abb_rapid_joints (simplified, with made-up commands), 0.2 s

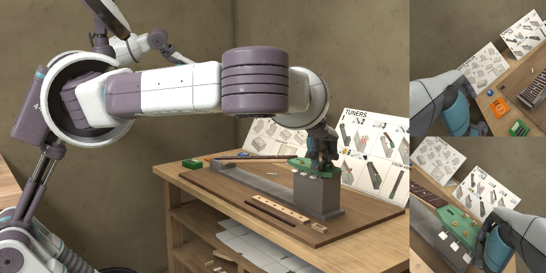R joints 136 63 -118 115 66 -42 42, 729 -250 168, 6 3 -100, 92 38 7, 0, tips 23 44 133, 27 71 135, 9 54 87. L joints 115 97 -67 121 85 -72 26, 562 517 351, 0 0 -100, -100 0 0, 42, tips 22 -16 147, 21 -101 148, 9 -55 93. Torso joints 427. Base. Camera -19 -1274 566, 33 92 -23, 94 -35 -4
T_ROB_R: MoveAbsJ [136.2,63.0,-118.0,115.1,65.8,-41.6,41.9], v10, fine, tool0;
T_ROB_R: g_MoveTo 0.0;
T_ROB_R: Set_thumb [23.3,43.8,132.7];
T_ROB_R: Set_index [27.3,71.1,135.4];
T_ROB_R: Set_middle [9.0,54.3,87.5];
T_ROB_L: MoveAbsJ [114.8,97.1,-67.3,121.2,84.7,-72.4,26.1], v10, fine, tool0;
T_ROB_L: g_MoveTo 41.6;
T_ROB_L: Set_thumb [21.8,-15.6,146.8];
T_ROB_L: Set_index [21.5,-100.6,148.4];
T_ROB_L: Set_middle [8.9,-54.6,92.8];
Set_torso [426.7];
Set_base [0.0,0.0,0.0];

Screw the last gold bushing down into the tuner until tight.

T_ROB_R: MoveAbsJ [135.7,62.4,-117.1,117.1,58.6,-47.3,55.1], v40, fine, tool0;
T_ROB_R: Set_thumb [25.9,59.6,125.7];
T_ROB_R: Set_index [30.0,56.9,126.7];
T_ROB_R: Set_middle [9.0,54.3,83.4];
T_ROB_L: MoveAbsJ [114.9,97.1,-67.2,121.2,84.8,-72.5,26.0], v10, fine, tool0;
T_ROB_L: Set_thumb [20.9,-16.4,146.6];
T_ROB_L: Set_index [21.4,-100.5,148.4];
T_ROB_L: Set_middle [8.9,-54.6,92.3];
Set_torso [425.8];
